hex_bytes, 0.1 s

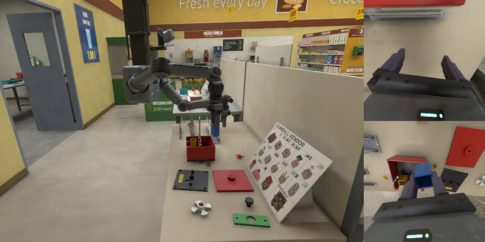R 180 390 1108, 0 100 0, 26 -1 -97, 39. L 339 574 1618, 0 100 0, 19 0 98, 94. Base. Camera 631, -1 32 95, 100 3 0

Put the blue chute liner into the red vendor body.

6F978D7978047FE894B16800800800800800800000800800800
